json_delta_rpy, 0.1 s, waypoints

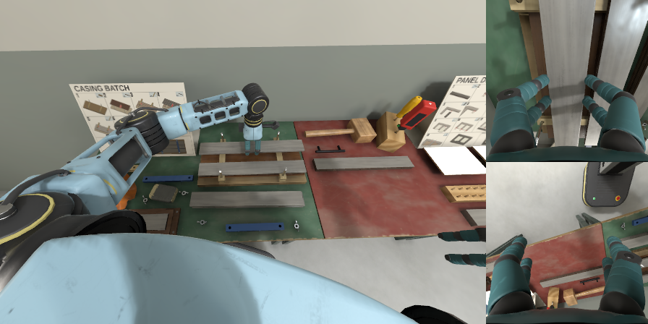R 245 -403 291, 0 0 -100, 0 100 0, 112, tips 19 -66 131, 19 66 131, -19 66 131, -19 -66 131. L 513 96 97, 0 0 -100, -95 -30 0, 48, tips 19 32 130, 19 -32 131, -19 -32 131, -19 32 131. Base. Head 16 58. Camera 119 17 618, 51 15 -85, 27 -96 0

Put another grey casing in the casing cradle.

{"right": {"position": {"x": 0.0, "y": -0.3, "z": -0.1}, "rotation": {"roll": -0.3, "pitch": 0.0, "yaw": 0.0}, "index": {"index_x": 0.0, "index_y": -0.1, "index_z": 0.0}, "ring": {"ring_x": 0.0, "ring_y": 0.1, "ring_z": 0.0}}, "left": {"position": {"x": -1.2, "y": -0.5, "z": -7.5}, "grip": 0.29, "thumb": {"thumb_x": -0.1, "thumb_y": -30.7, "thumb_z": -10.5}, "index": {"index_x": 0.0, "index_y": 46.4, "index_z": -21.9}, "middle": {"middle_x": 0.0, "middle_y": 45.3, "middle_z": -21.0}, "ring": {"ring_x": 0.0, "ring_y": -44.7, "ring_z": -20.7}}, "base": {"forward": -0.1, "left": 0.0, "turn_left": 0.1}}
